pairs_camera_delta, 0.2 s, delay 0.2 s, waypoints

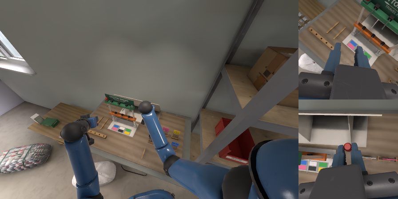R -8 75 791, 5 14 99, 100 6 -6, 15. L -336 119 629, -18 -3 98, 97 -17 18, 31. Base. Head -12 44. Camera 1673, 0 -72 -69

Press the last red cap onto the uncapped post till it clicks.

R: position x=-120 y=-47 z=-49 rotation rx=+1.1 ry=+9.5 rz=+8.3 grip=-15 | L: position x=+0 y=+0 z=-1 | base forward=+0 left=-1 turn_left=+0.0
